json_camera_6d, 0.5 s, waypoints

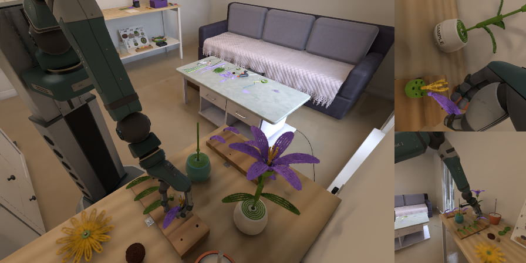R -61 203 524, -11 95 29, 96 18 -22, 20, tips 15 28 125, 24 64 126, 7 62 126. Base. Camera 1443, -1 -75 -66
{"arm": {"position": [-0.061, 0.203, 0.524], "rotation": [0.258, -0.251, 0.933, 0.959, 0.181, -0.216], "gripper": 0.020, "thumb": [0.015, 0.028, 0.125], "index": [0.024, 0.064, 0.126], "middle": [0.007, 0.062, 0.126]}, "base": [0.000, 0.000, 0.000]}

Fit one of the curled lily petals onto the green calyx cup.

{"arm": {"position": [-0.060, 0.212, 0.534], "rotation": [0.257, -0.252, 0.933, 0.960, 0.180, -0.216], "gripper": 0.018, "thumb": [0.015, 0.031, 0.124], "index": [0.024, 0.063, 0.125], "middle": [0.007, 0.061, 0.125]}, "base": [0.000, 0.000, 0.000]}
